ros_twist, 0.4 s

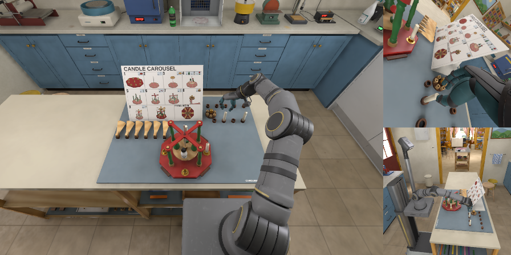R 620 -24 122, -1 0 -100, 50 87 0, 24, tips 13 21 105, 20 58 105, 5 58 105. Base. Head 0 52. Camera 16 158 721, 62 0 -78, 0 -100 0

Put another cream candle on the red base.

twist: {linear: {x: 0.001, y: -0.001, z: -0.002}, angular: {x: 0.00, y: 0.00, z: 0.00}}
gripper: {position: 0.024}
thumb: {thumb_x: 0.000, thumb_y: 0.000, thumb_z: 0.000}
index: {index_x: 0.000, index_y: 0.000, index_z: 0.000}
middle: {middle_x: 0.000, middle_y: 0.000, middle_z: 0.000}
cmd_vel: {linear: {x: 0.000, y: 0.000}, angular: {z: 0.000}}
head: {pan: 0.00, tilt: 0.00}
